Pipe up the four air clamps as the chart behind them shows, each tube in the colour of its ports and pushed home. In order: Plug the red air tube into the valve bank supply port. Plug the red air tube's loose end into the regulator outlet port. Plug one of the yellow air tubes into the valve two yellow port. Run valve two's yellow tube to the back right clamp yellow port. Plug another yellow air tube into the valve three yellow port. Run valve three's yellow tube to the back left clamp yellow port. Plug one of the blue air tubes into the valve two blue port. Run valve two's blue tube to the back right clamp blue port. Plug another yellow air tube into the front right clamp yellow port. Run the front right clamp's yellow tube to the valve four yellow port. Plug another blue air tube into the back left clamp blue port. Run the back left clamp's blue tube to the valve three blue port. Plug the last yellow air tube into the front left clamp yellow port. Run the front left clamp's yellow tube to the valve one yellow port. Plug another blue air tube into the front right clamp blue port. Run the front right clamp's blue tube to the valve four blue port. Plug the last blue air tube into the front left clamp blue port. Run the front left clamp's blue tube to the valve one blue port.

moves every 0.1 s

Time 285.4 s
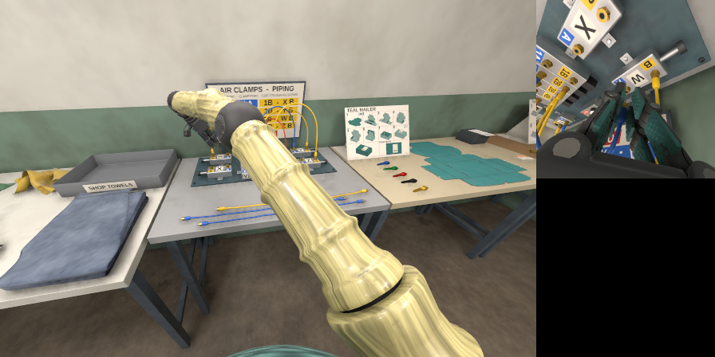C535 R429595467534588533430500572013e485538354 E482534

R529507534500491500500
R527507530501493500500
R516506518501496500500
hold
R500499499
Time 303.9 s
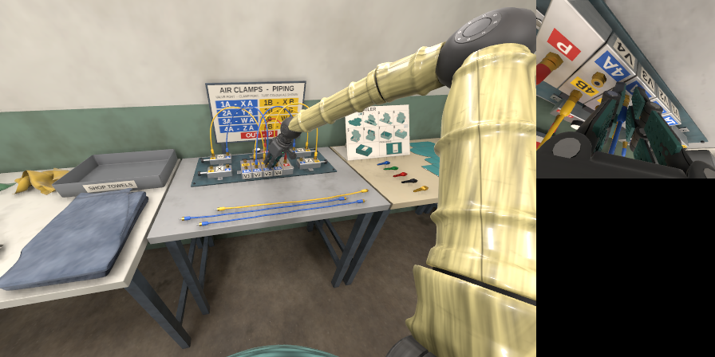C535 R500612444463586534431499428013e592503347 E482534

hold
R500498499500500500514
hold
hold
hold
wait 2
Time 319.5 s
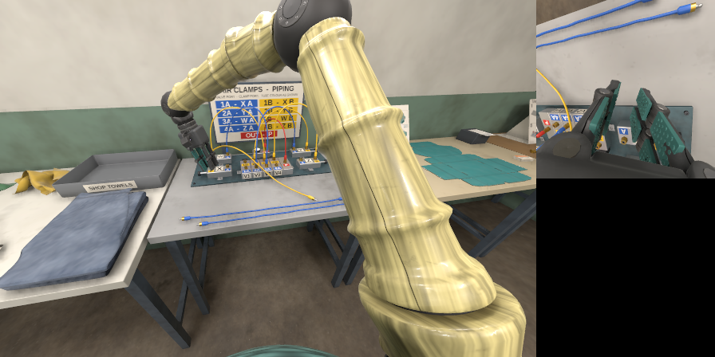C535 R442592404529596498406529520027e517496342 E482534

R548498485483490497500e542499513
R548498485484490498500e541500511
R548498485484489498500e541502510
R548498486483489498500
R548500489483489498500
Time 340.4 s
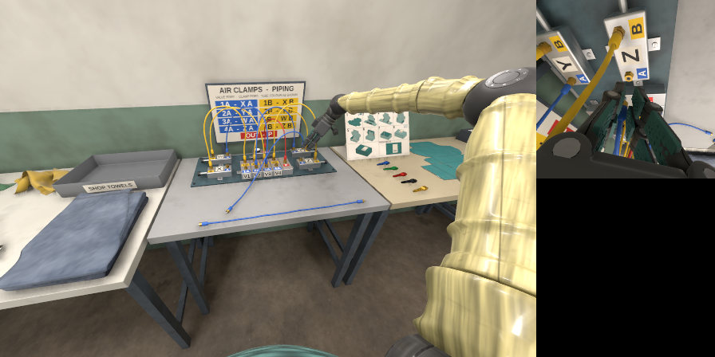C535 R548597465452587512473498404013e618523348 E482534

hold
hold
R499512499498501500500
R499524498497501500500
R499526499498500501500
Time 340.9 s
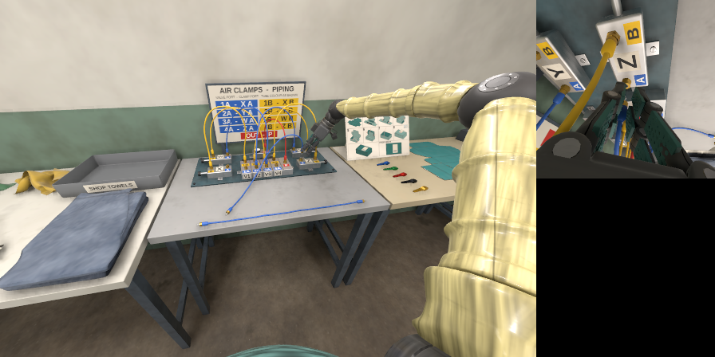C535 R548604465452587510472496404013e617524349 E482534

R500519499499500501500
R500512499
R499507499
R499505500
R500504500
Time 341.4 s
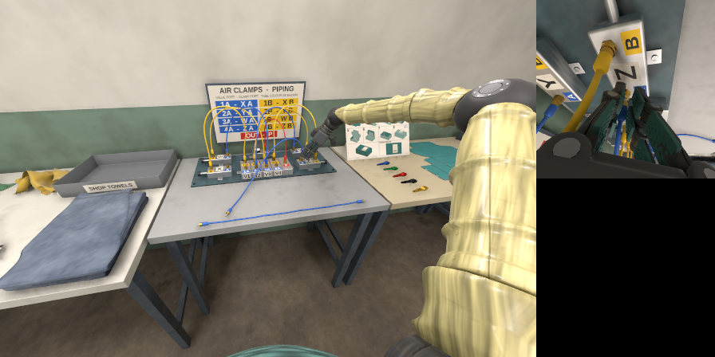C535 R548609465451587510472495404013e618527351 E482534

R500503499
hold
hold
R499508500499494499500
R498513502499488499500
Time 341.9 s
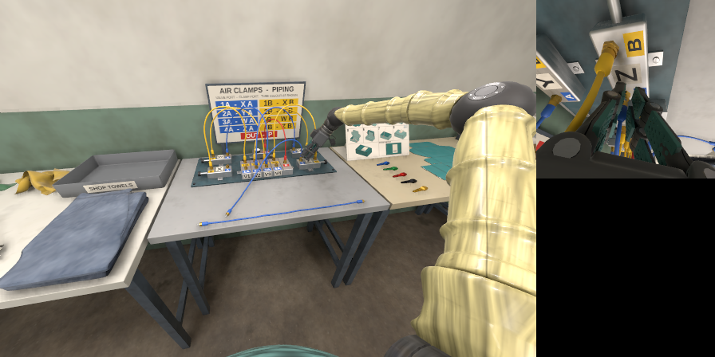C534 R548611465450587507478495403013e617529352 E482534

R497514502499488499500
R498515501500491499500
R500515500499495498500
R501512500
R500511500499499498500
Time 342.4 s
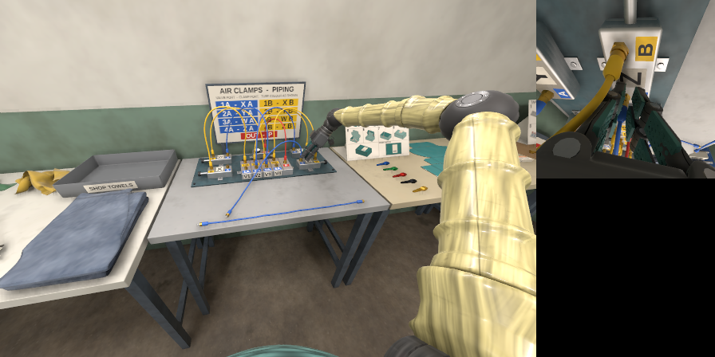C534 R548612466449586502489496401013e616533355 E482534

R499510500
R500504500
R500498500
R500497500
hold
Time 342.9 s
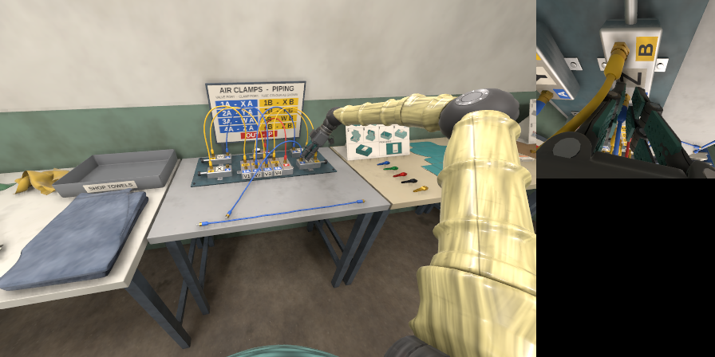C535 R548612466450587501490495401013e615532355 E482534

hold
hold
hold
hold
hold
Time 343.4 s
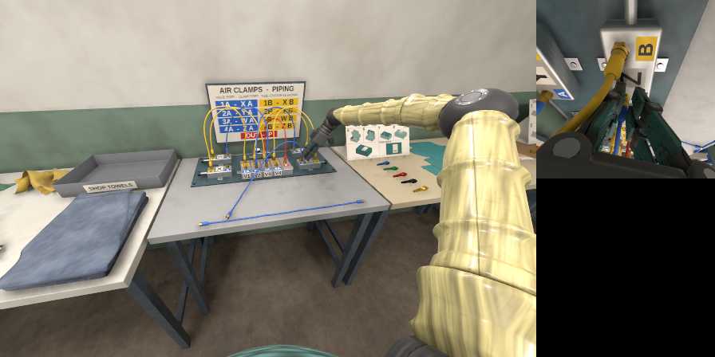C535 R548612466450587501490495401013e615532355 E482534

hold
R500499499
hold
hold
hold
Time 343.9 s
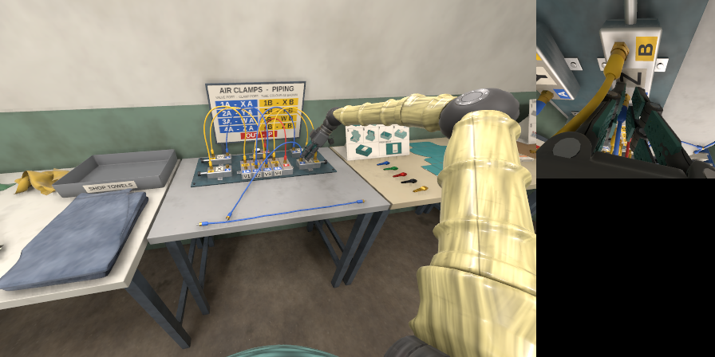C535 R548612466450587501489495401013e615532355 E482534

R500499499500500500500
hold
hold
hold
hold
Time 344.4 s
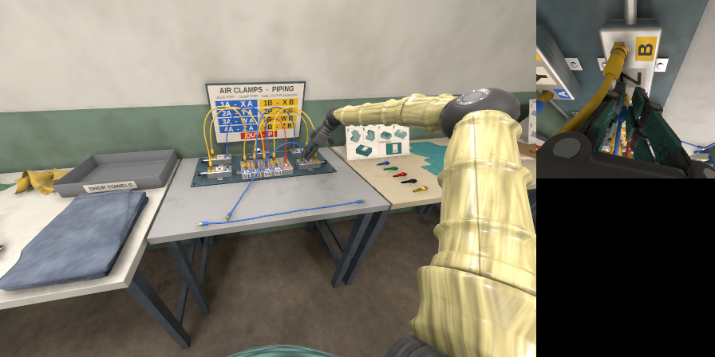C535 R548612466450587502489496401013e615532354 E482534

R500499500500500500514
hold
hold
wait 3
R499500499
R500498499499501500500
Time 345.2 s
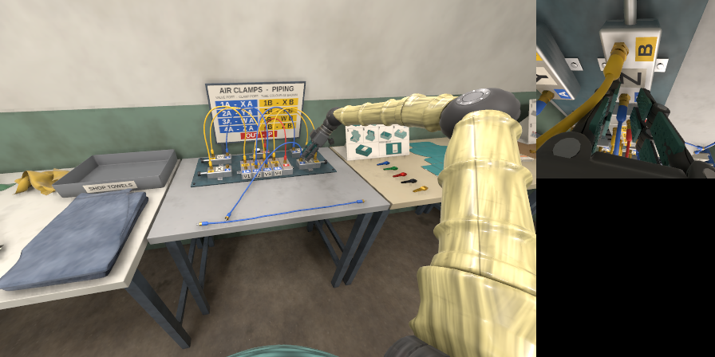C535 R548612466450587502489496401027e615532354 E482534

R504491497499507500500
R509484494499515500500
R513479490500518499500
R516478487500518499500
R522476482498518499500
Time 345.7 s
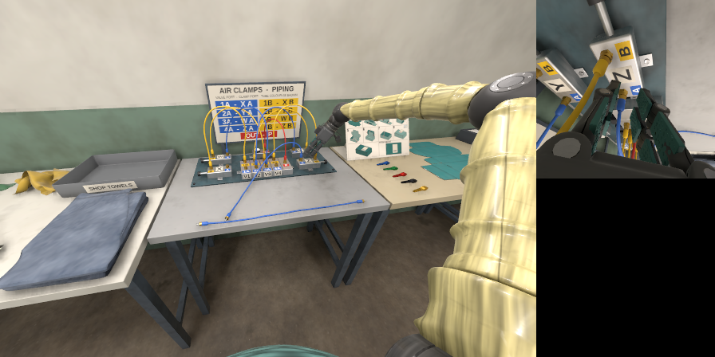C535 R554604462453587514464495407027e622523345 E482534

R530474477496518498500
R533476473492516496500
R531482470488513494500
R516489467485510493500
R499493464484509494500
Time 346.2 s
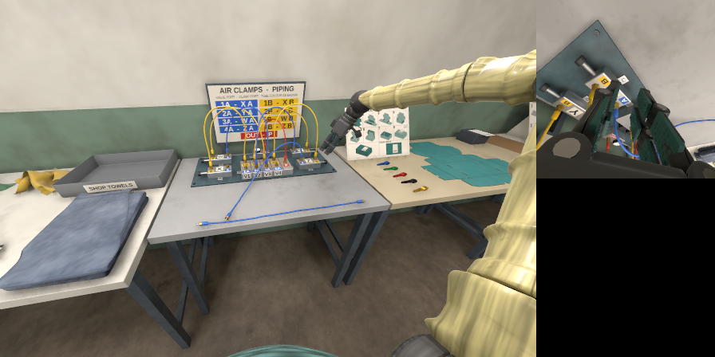C535 R569593447463592511439485422027e625508330 E482534

R481495461483509494500e477474494
R469496462484509493500e470473499
R463496464484509493500e464473501
R460496463483509493500e462476503
R459497464483509494500
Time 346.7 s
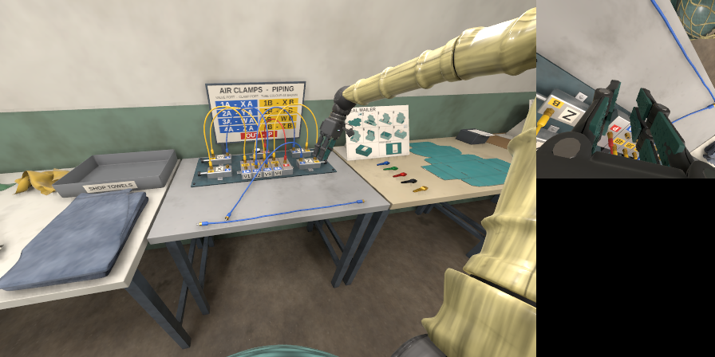C535 R554591427475596489423473441027e610494328 E482534

R459497465484509494500
R459497465484509494500
R459497464484509494500
R458498465484509495500
R457499468484509495500
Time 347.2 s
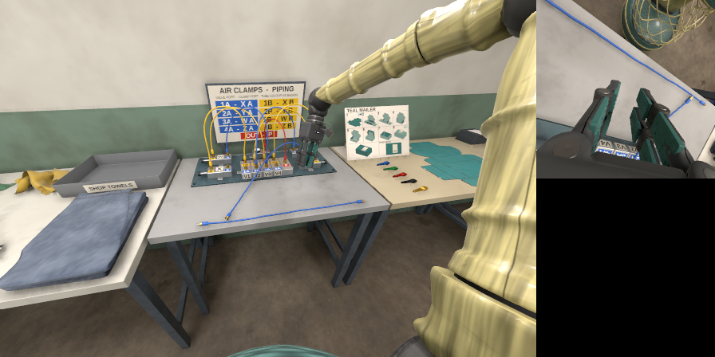C535 R533590407482592466411470465027e591485329 E482534

R455502472484510494500
R453506477484510494500
R451509481483509495500e462508522
R450511484483509495500e463512524
R450513485484510495500
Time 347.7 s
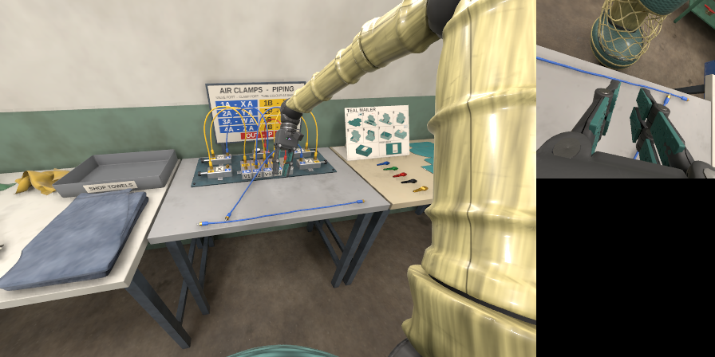C535 R508594395483581444404474491027e569486337 E482534

R450513485485510495500
R450513485485510495500
R450513486484509495500
R451514486484509495500
R451515486485510495500
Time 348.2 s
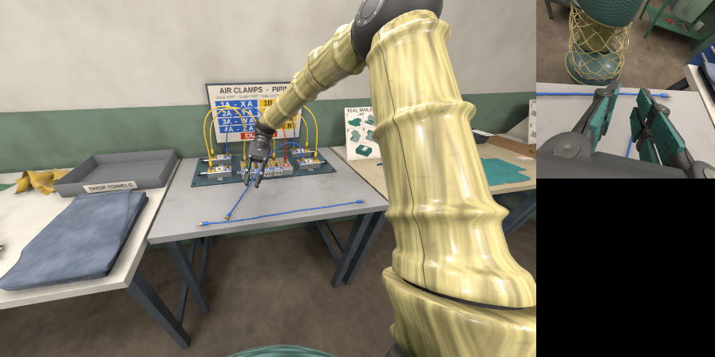C535 R482601386480564426402487515027e548494347 E482534

R456518486485510495500
R462523486486509496500
R474529486489507497500
R486530487492506498500
R494520492
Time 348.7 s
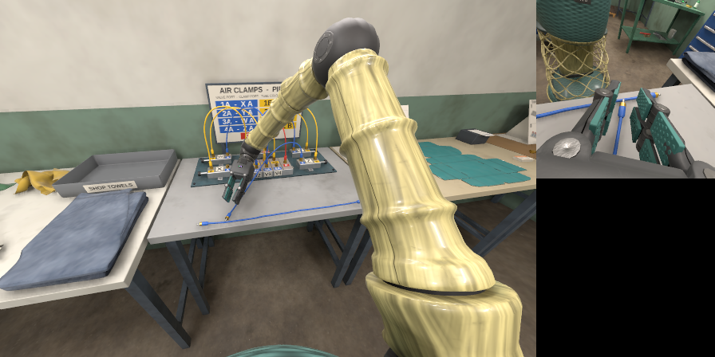C535 R465614378473548417405500531027e536506356 E482534

R498507498499501500500
hold
hold
R496507495501497500496
R493514489501495501494
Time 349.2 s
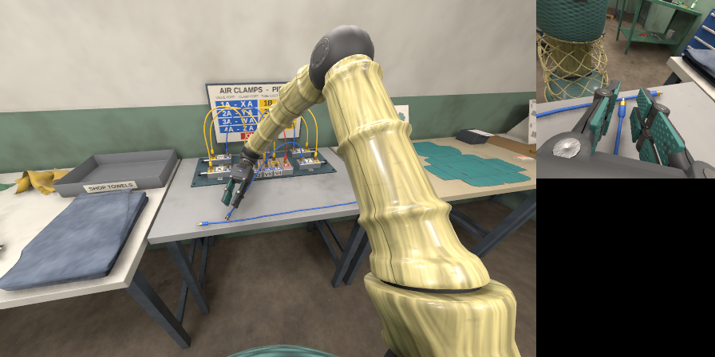C535 R464617377474548416405500530023e535507357 E482534

R492515488501495501500
R495513490500496500500
R497511493
R498508496
R499504498
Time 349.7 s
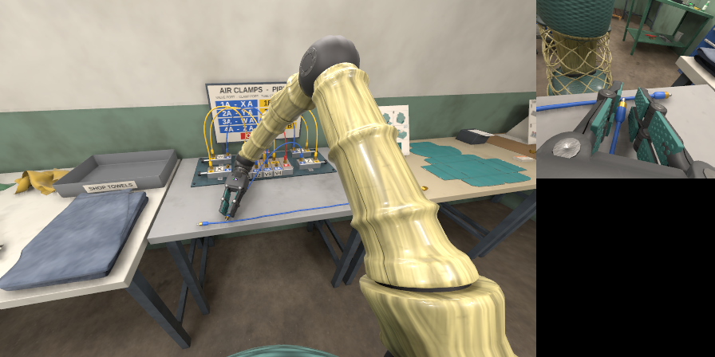C535 R462624372479548415403500524021e531511358 E482534

hold
hold
R500500500501500500479
hold
hold
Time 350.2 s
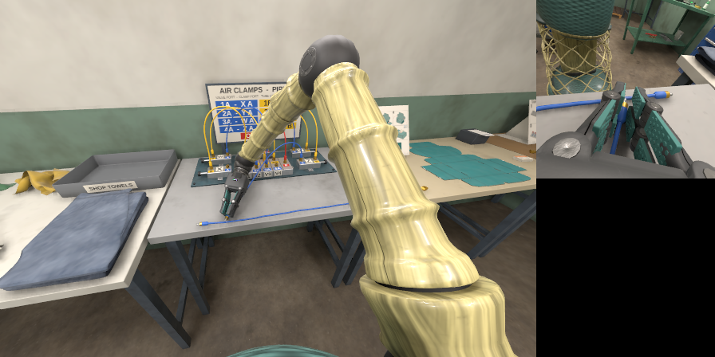C535 R462624372478549415403500525013e531510358 E482534

hold
R500498500
R500488499502500499500
R500476499505500499500
R500471499511500497500
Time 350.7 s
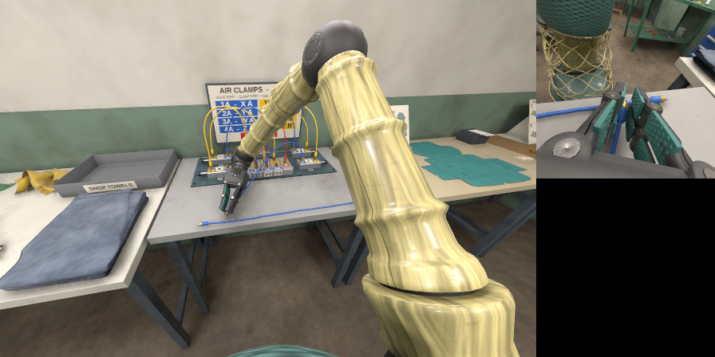C535 R462617372479554418403500525012e531506355 E482534

R500473498516501495500
R500478498518501495500
R500480498518501495500
R500481499518501495500
R500482499519501494500
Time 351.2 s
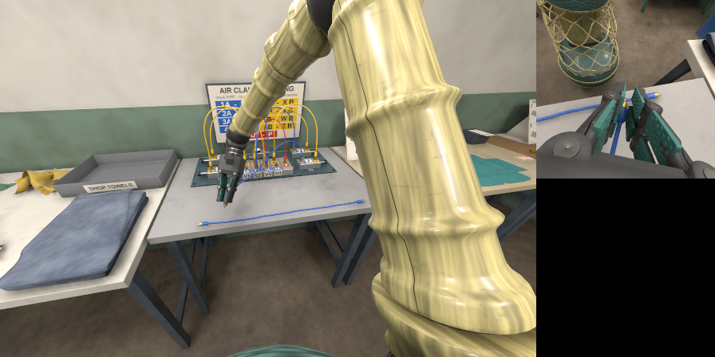C535 R462606371483579442404499527012e528485334 E482534

R500482498519501494500
R500482498518501494500
R501482499518501494500
R501483499518501494500
R500483499518501494500
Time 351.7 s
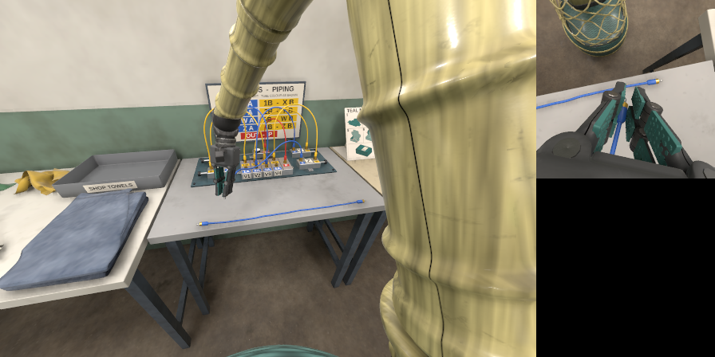C535 R462597371492596473404500529012e520470308 E482534

R500483499518501494500
R500484499518501494500e488487454
R500484499518501494500e499488463
R502485502518501494500e501490467
R504487505518501494500e500492471
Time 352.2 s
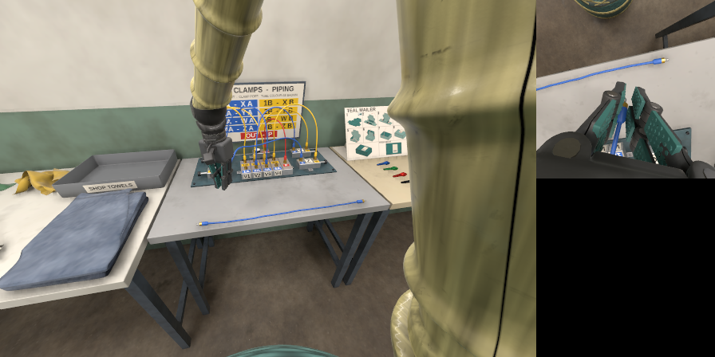C535 R463588371502600507405500531012e515463285 E482534

R510491516518501494500e498495480
R519495527517502494500e497499491
R525500537516503494500e500501505
R528504543514503495500e495504511
R529505545513502495500e485507510
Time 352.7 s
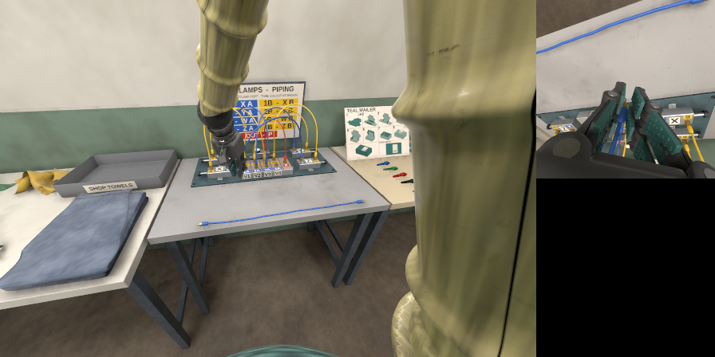C535 R474587390512593535406499534012e515463282 E482534

R529505545511502495500e486509514
R530503545508503496500e496508522
R531504546506503498500e501508528
R531504546503502499500
R530503546502502499500
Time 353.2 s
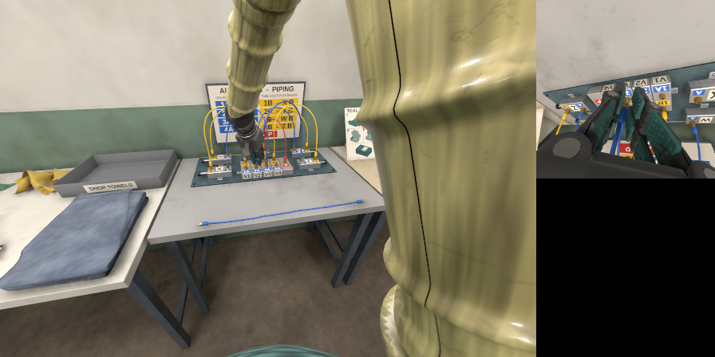C535 R490589415518588545407499538012e514467296 E482534

R530504546501503500500
R530507546
R528511546
R524514544500501499500
R520516540
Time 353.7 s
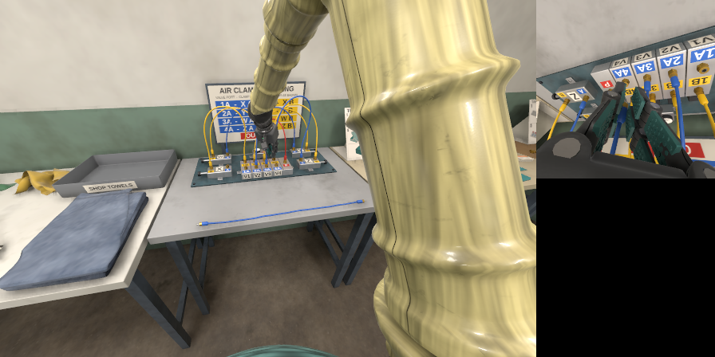C535 R504594439519588544409499540012e520475316 E482534

R516515534
R510509519501500500500
R504503506
hold
hold
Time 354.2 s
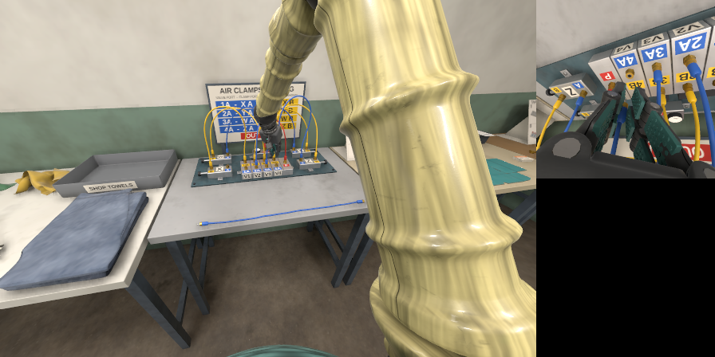C534 R507597447519587545409499540012e522479324 E482534

hold
hold
R499513498498500501500
R498527497496500501500
R498530499
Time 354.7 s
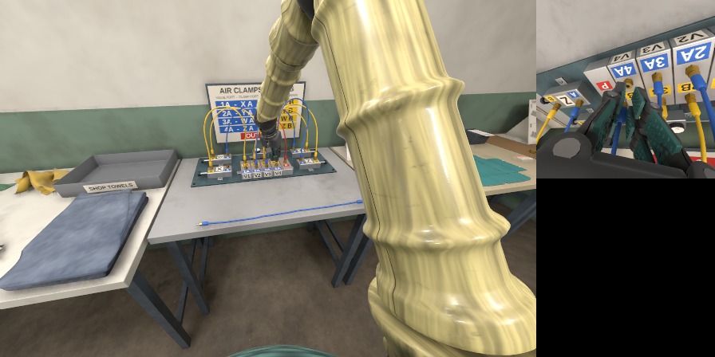C535 R507605446518589542409500541012e522482327 E482534

R498523499498500500500
R499513498
R500509499
R500507500
R500504500
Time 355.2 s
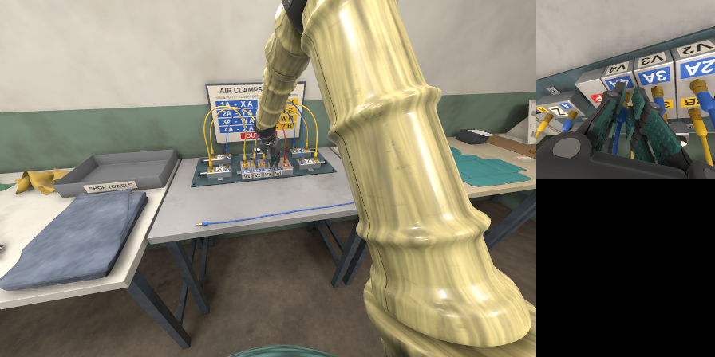C534 R506611446518589541409500541012e519485331 E482534

R500504500
hold
hold
hold
hold
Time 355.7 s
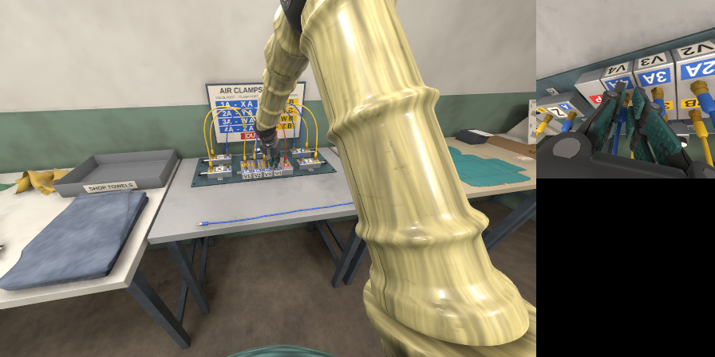C534 R506611446518589541409500540012e519485331 E482534

R501507501
R501512502
R501514502
R501516502
R501516500
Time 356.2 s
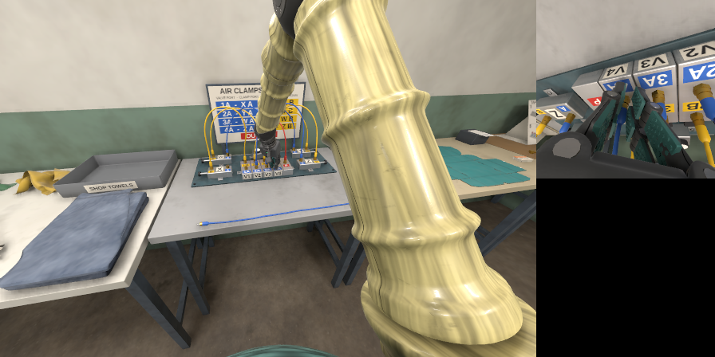C534 R506614446519588543409500541013e517486332 E482534

R500511498
R500511499
R501510500
R501504500
R501498500
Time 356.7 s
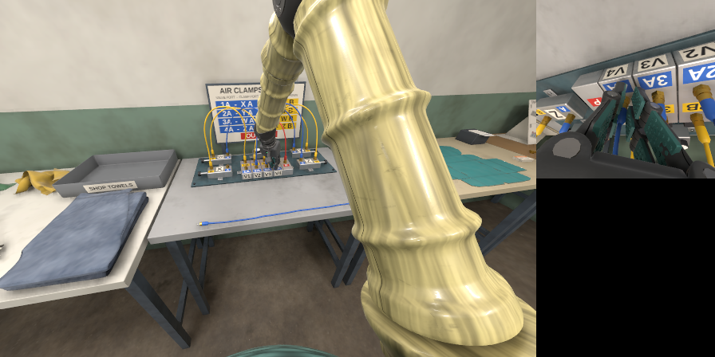C535 R506613446519589542409500540012e517486331 E482534

R500497499
hold
hold
R500499499
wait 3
R500499500500500500500
hold
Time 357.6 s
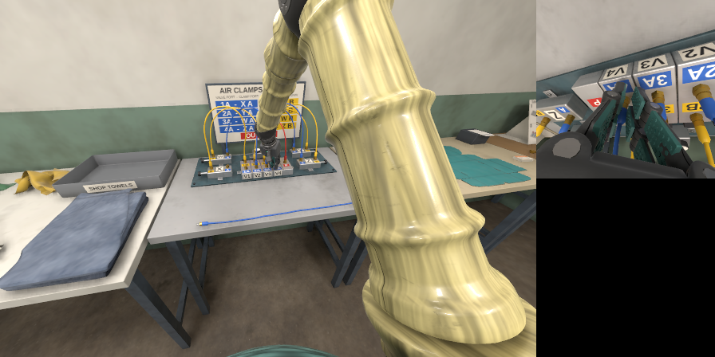C535 R506613446518589541409500540012e519486332 E482534

hold
hold
R500500500500500500514
hold
hold
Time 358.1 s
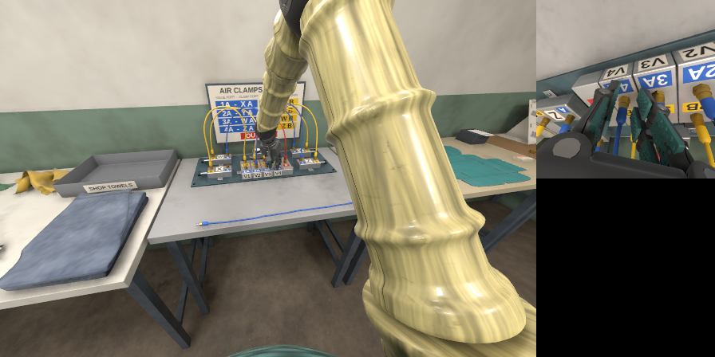C535 R506613446518590541409500540027e519486332 E482534

hold
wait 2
R496486490
R491473480500501500500
R486465470499501501500
R484469464497502503500
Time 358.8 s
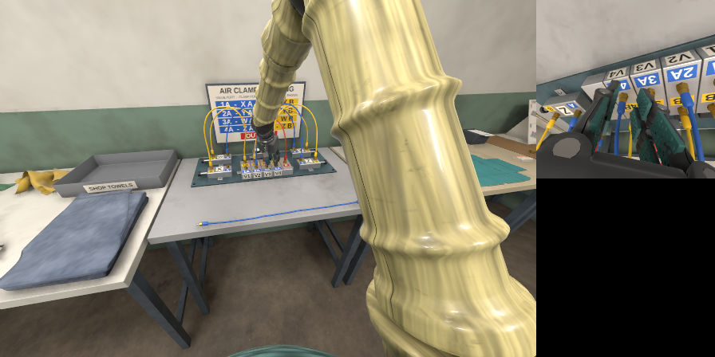C534 R503604438518590540409500541027e519480323 E482534

R484477462494505508500
R485485462492507512500
R486491463490508513500e540486492
R487494465489509514500
R488495467489509514500
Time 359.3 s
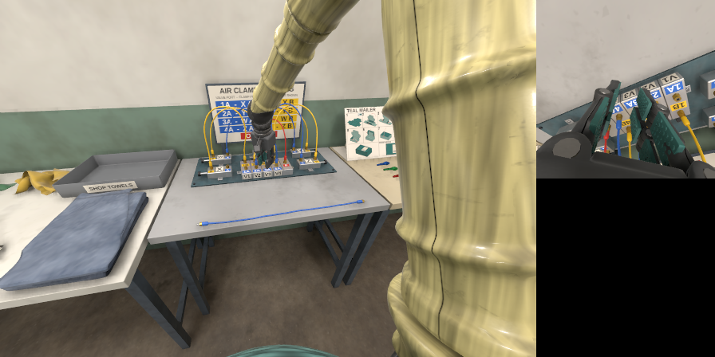C535 R495596418504597526416489553027e534470314 E482534

R488495467489508514500
R488495467489508514500
R488495468490509514500
R487497468490509514500
R485498469489508514500
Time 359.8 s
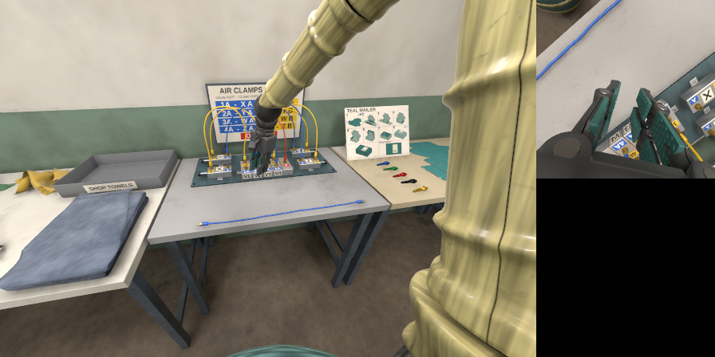C535 R489593400482598509430481568027e553468312 E482534

R482502473489508515500
R479506477489509515500e535510514
R476507479490508514500e531513517
R475508479490508514500e529515519
R475509479489509514500e529517521
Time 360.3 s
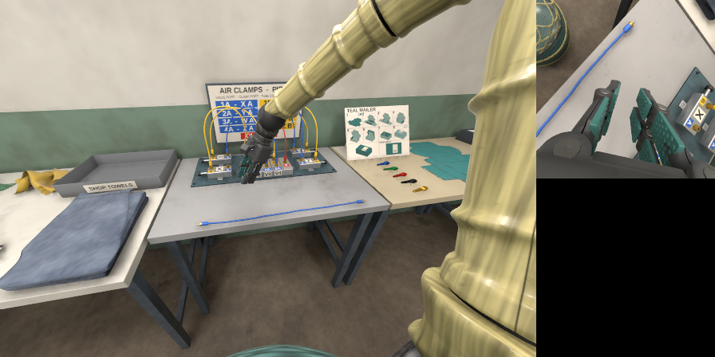C535 R478595387458591495447479582027e569472318 E482534

R475509480489509514500
R474510480490508514500
R475510479490508514500
R476510479490509515500
R476511479490509515500
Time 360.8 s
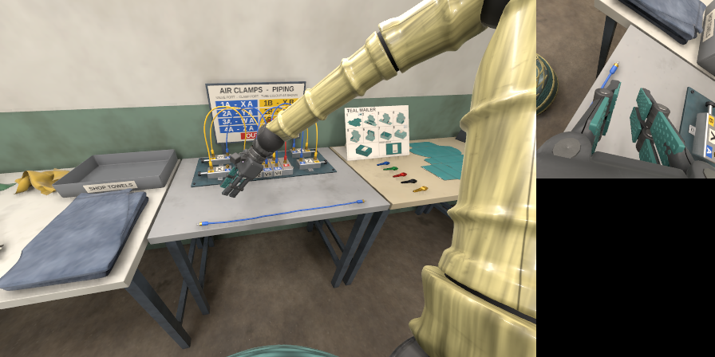C534 R464601375435575488465485593027e583484331 E482534

R476511480490508514500
R475512480490508514500
R475516481490509514500
R478522484491508513500
R482528490493506511500
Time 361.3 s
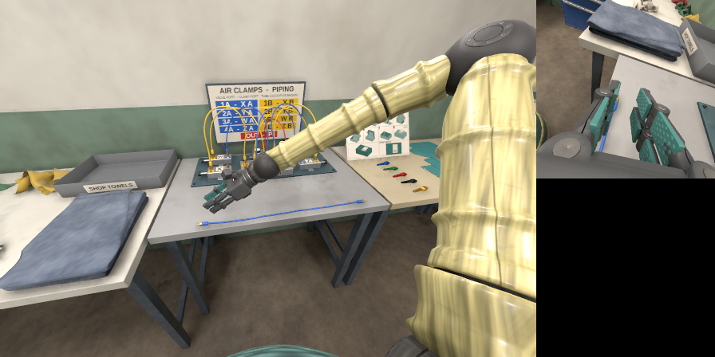C535 R451609365418555488482496598027e597510351 E482534

R487530496495505508500
R493520499497503504500
R498507499
hold
hold
